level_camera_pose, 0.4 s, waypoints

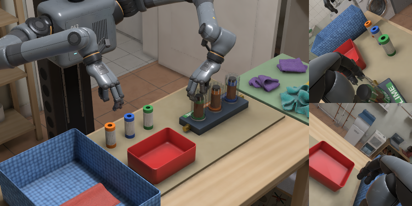R -154 919 1449, 0 100 -1, 65 0 -76, 66, tips 17 5 124, 27 87 125, 6 88 124, -13 40 67. L 159 1008 1631, 0 100 1, 72 -1 70, 50, tips 17 -12 124, 26 -79 125, 6 -79 125, -13 -41 59. Base. Camera 1990, 0 54 84, 100 1 0
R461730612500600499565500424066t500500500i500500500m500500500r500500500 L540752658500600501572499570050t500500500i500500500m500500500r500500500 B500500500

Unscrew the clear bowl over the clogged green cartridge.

R462730612 L540752658500600500513500599035t502478497i499512498m500512497r500499498
